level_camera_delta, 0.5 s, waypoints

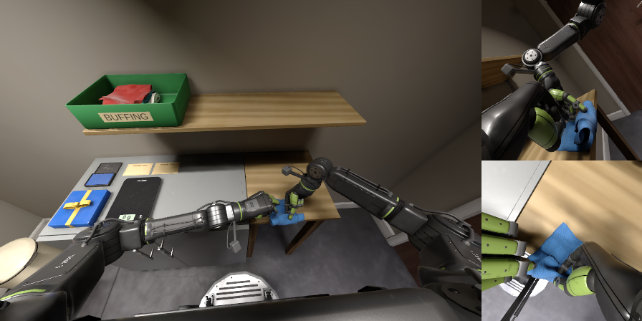R 187 603 255, -20 65 -73, -14 72 68, 0, tips 15 40 125, 16 60 125, 6 45 62, -10 43 56, -22 42 51. L 127 567 257, 64 74 21, -70 68 -22, 0, tips 21 -44 80, 17 -47 124, 6 -43 74, -10 -40 66, -22 -38 60. Base. Camera 1440, 0 75 67, 100 0 0

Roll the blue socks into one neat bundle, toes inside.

R500502503485498499500t502514496i501489497m500500500r500500500l500500500 L508501500t500499501i499498501m500500500r500500500l500500500
